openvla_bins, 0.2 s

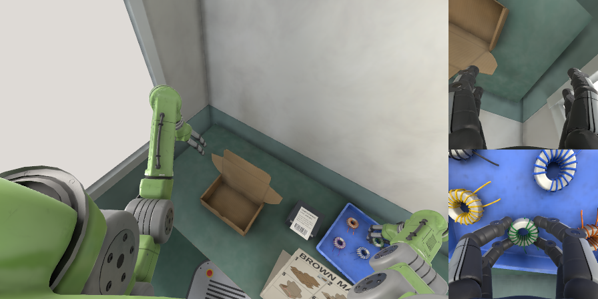R 654 390 790, 0 59 80, -80 -48 36, 30, tips 19 -23 147, 18 23 146, -18 24 146, -18 -23 147. L -155 -12 728, 3 48 88, -99 -11 9, 126, tips 19 74 147, 18 -74 147, -18 -74 147, -18 74 147. Base. Camera 1667, 0 -59 -81

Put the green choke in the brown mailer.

128 126 125 128 128 128 25 128 139 120 128 113 116 128 113 116 128 143 116 128 128 128 128 128 128 255 128 128 128 128 128 128 128 128 128 128 128 128 128 128 128
